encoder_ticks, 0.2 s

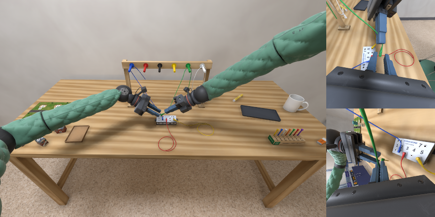R joints 114 12 -146 96 -138 -32 -65, 771 114 126, -10 82 -56, 49 -45 -75, 1. L joints 52 54 -61 104 113 -52 -68, 766 165 111, 7 -84 -54, -99 2 -16, 20. Torso joints 674. Camera 150 20 645, 77 14 -62, 19 -98 0
3346,2183,383,3135,475,1680,1313,1,2645,2658,1353,3227,3331,1456,1278,20,674

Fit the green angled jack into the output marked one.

3348,2183,383,3137,475,1680,1314,0,2656,2650,1335,3222,3332,1460,1275,20,673
